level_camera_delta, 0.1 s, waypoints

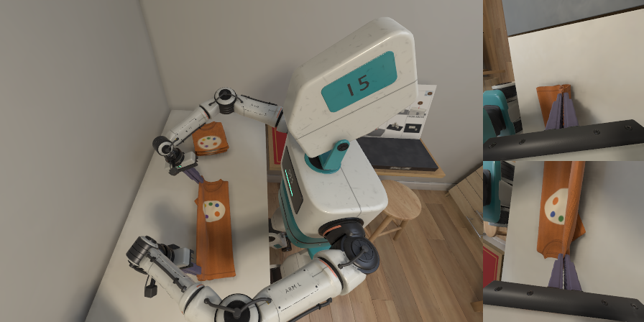R -178 832 581, 41 91 4, -91 41 -8, 4. L -143 830 201, 41 91 4, -91 41 -8, 4. Base. Camera 1675, 1 77 64, 100 -1 0

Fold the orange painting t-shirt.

R479520496500500501496 L479521501499500501497 B500500500
